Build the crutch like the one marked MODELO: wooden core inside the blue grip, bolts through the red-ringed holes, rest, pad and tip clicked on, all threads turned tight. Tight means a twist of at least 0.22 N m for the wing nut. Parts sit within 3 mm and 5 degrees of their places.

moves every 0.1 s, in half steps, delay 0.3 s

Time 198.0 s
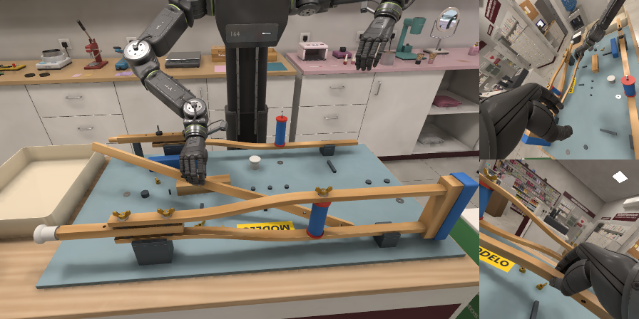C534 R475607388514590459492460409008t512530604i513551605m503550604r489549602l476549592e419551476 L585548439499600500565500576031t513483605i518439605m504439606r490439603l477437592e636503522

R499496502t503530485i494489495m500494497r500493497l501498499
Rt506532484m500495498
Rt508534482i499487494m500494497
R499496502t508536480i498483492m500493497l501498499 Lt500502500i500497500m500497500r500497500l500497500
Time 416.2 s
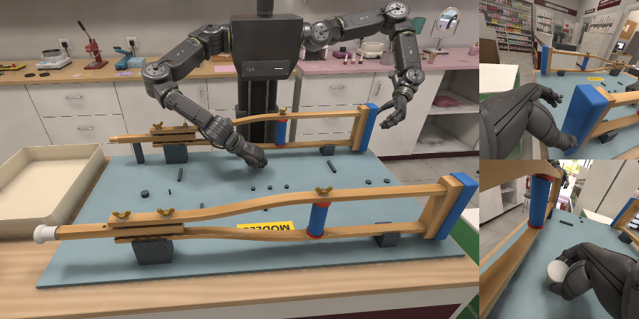C534 R511629438507593537598500482021t510524604i522556605m504557605r492533552l483533547e431566469 L621602464424565494491498600061t513498604i520424606m505424605r491466555l482468550e651531549

R499488502t510540477i494477490m500477489r500501498e498490499 L497488503
R499466502t509539478m501478489l500501498e494478498 L497470503
R499450502m502479490r500501499e490468498 L497446503
R497444503t505544472i502472488m504480489r500501499 L497424503
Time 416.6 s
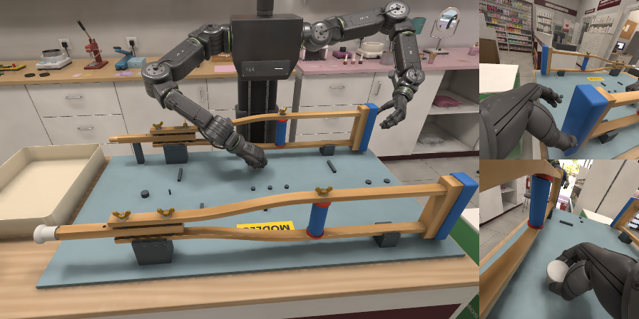C534 R511629438507593537598500482021t511523604i521557605m503557605r492533549l482533544e431566469 L621602464424565494491498600061t513498604i520424606m505424605r491466555l482468550e651531549

R497454503t501545470i504471487l500501500 L497410503
R497470501t498545470i502470487m504482489 L499404502
Rt498545471i498471487r499501499l500501500 L497414501
Rt498543473i497472488m500480489 L497430501
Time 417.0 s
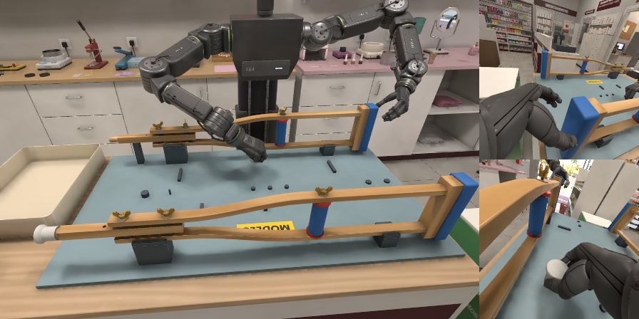C534 R511621438507593537598500482020t521523604i517558605m502553604r492535548l482534543e430562469 L621593464424565494491498600061t513498604i520424606m505424605r491466555l482468550e650526551

Rt500541476i498474489m501481490 L497452501
Rt501539478i497475490m501481490 L499472504
Rt504536481i497477491m500481490r500501500 L499488504
Rt504537481i502476491
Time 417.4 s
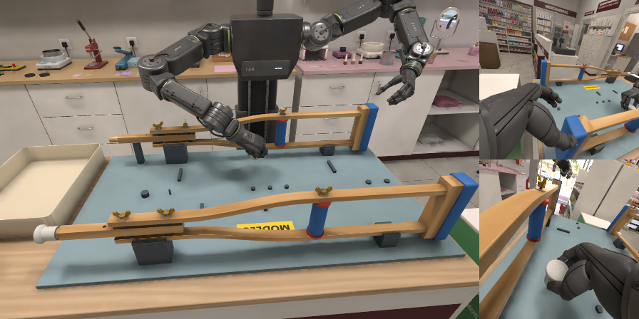C534 R511619438507593537598500482021t513523604i521557605m505556605r491536547l482535543e429560469 L621579464424565495491498600061t513498604i520424606m505424605r491466555l482468550e646516554

Rt506540479m498480490
Rm497479490
Rt511534484i493482493m495481491
Rt515525490i491486494m495483492r500500499l500500499 B500494500
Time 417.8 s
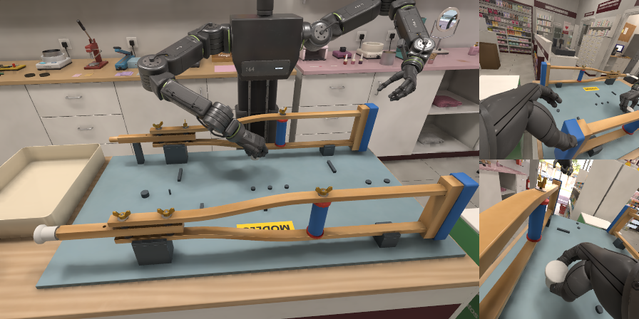C534 R511619438507593537598500482020t507523603i523555605m508557605r491536547l482535543e429560469 L621577464424565494491498600061t513498604i520424606m505424605r491466555l482468550e645514555

Rt517517495i492489496m498486494 B500485500
Rt517517495m500487494 B500473500
Rt512523492i496484495 B500462500
Rt507529488i496482493m499489495 B500452499
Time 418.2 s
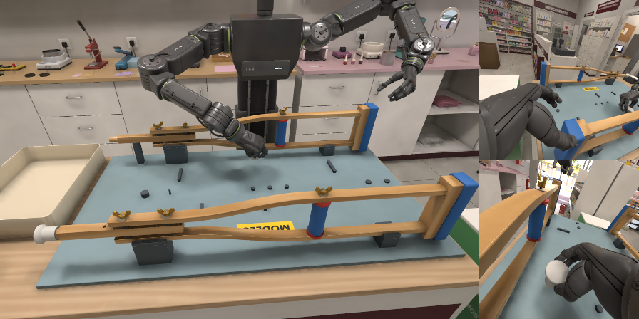C534 R511619438507593537598500482018t505525602i523556605m505557605r491536547l481535542e429560469 L620577464424564494491498600061t513498604i520424606m505424605r491466555l482468550e644514555

Rt503534484i496479492m499488495l501500501 B500444499
Rt503538481i497477491m499487494 B499438499
Rt503539479i498476490m500486493 B499433500
Rt504540479i497475490m500485493 B500430500
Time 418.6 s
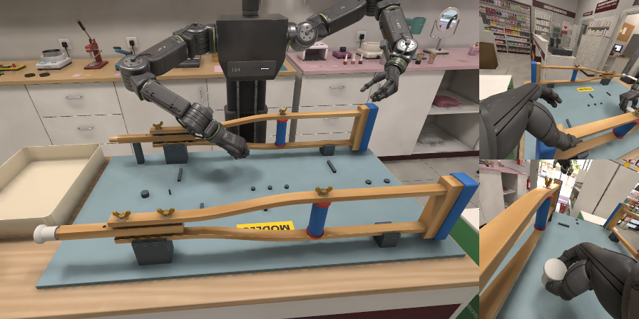C534 R493619437507593537598500482021t516522604i520557605m505553604r491536546l481535542e414560468 L603577463424565495492498600061t513498604i520424606m505424605r491466555l482468550e630514553

Rt505540478i495475489m499484492 B500429499
Rt507538479m499485492 B500431499
R497500501t509534484i492478491m500488494 B500434499
Rt507531486i498476491m501490495 B500438500
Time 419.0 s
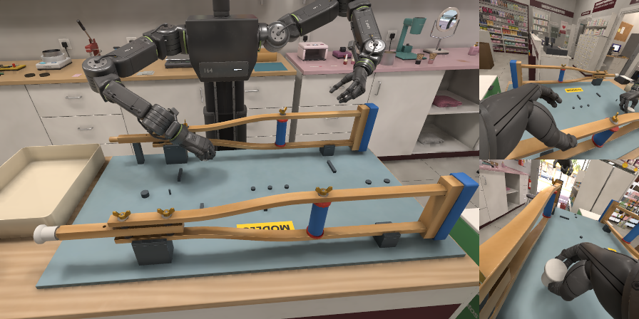C534 R466619435507593537598500482018t511524604i526556605m506552604r491536546l482535543e387560466 L575577461424565495492499600061t513498604i520424606m505424605r491466555l482468550e603514551

Rt503526489i499479492m500494497 B499444499
Rt503523491i495478492m500502502 B499452499
Rt504520492i496480493m500506503 B500462499
Rt504518493m500507503 B500473500
